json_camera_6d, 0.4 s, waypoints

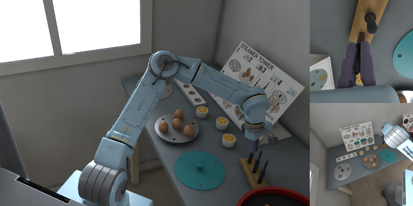R 359 167 1057, 13 89 43, -80 35 -49, 7. Base. Camera 862, 2 -80 -60
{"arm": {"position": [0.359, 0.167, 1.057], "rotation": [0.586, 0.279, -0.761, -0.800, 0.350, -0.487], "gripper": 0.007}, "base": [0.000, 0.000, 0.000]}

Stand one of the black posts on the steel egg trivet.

{"arm": {"position": [0.352, 0.135, 1.044], "rotation": [0.552, 0.293, -0.780, -0.824, 0.329, -0.460], "gripper": 0.000}, "base": [0.000, 0.000, 0.000]}
